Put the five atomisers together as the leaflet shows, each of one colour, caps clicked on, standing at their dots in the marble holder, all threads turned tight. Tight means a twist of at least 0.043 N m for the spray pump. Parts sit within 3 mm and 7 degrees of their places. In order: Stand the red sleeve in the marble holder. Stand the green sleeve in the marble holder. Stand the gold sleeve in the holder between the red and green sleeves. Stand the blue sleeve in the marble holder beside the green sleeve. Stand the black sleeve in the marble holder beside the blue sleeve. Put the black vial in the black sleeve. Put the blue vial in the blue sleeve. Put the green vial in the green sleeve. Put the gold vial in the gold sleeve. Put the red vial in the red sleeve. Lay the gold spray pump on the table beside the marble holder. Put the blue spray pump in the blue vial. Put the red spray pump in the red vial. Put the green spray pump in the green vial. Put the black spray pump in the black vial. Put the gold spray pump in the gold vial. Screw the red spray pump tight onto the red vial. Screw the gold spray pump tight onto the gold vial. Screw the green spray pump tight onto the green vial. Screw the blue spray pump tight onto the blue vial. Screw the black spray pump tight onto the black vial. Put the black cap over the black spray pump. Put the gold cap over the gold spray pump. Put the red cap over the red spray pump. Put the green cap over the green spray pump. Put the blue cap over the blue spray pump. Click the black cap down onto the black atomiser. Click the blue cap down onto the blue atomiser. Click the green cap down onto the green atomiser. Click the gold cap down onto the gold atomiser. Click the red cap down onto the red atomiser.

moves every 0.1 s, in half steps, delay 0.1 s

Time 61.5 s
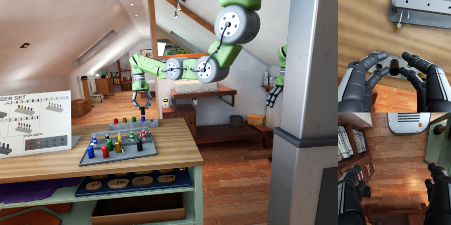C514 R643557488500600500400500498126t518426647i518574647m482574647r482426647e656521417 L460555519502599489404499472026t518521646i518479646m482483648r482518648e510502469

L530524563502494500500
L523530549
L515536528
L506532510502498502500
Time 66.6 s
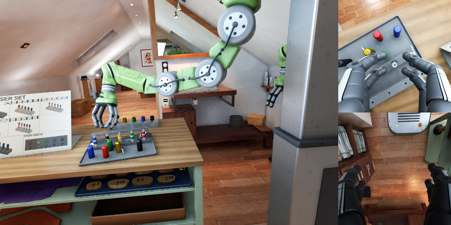C514 R643557488500600500400500498126t518426647i518574647m482574647r482426647e656521417 L421562452486592463407500537029t518523646i518477646m482477647r482523647e499517444

L500514494
hold
hold
L504514500
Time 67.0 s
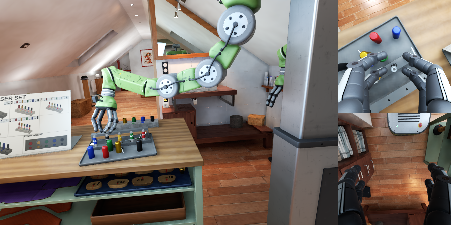C514 R643557488500600500400500498126t518426647i518574647m482574647r482426647e656521417 L420564452485591462407500537029t518523646i518477646m482477647r482523647e499519444

L504530500
L504532500
L502524500
L502512498
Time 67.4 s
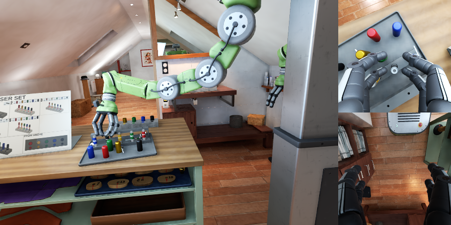C514 R643557488500600500400500498126t518426647i518574647m482574647r482426647e656521417 L421570452485591462407500537029t518523646i518477646m482477647r482523647e500520444

hold
hold
hold
Lm500506500r500494500
hold
